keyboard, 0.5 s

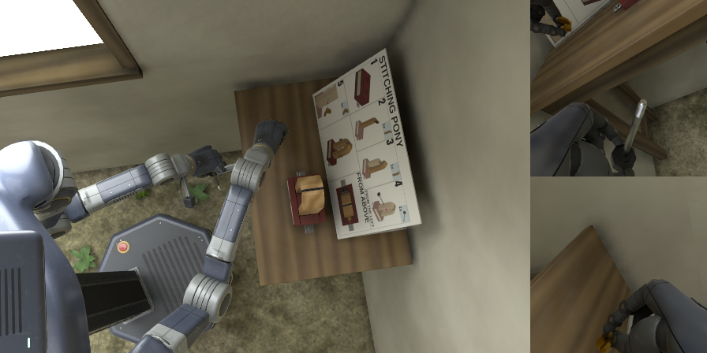R 33 1298 336, 47 88 10, -8 -7 99, 0, tips 12 44 122, 25 47 124, 6 44 67, -10 40 59, -21 40 53. L -160 1427 272, 0 100 0, -90 0 -43, 17, tips 14 -24 124, 15 -68 125, 6 -45 63, -10 -43 56, -22 -42 51. Base. Camera 2169, 0 98 18, 100 0 0

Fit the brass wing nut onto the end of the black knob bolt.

R> a12 r26 s72 i16 e6 j8 thumb -2 -1 1 index 0 0 1 middle 0 1 -3 ring -1 1 -1 little 0 0 -1 L> d7 r16 i3 l2 x15
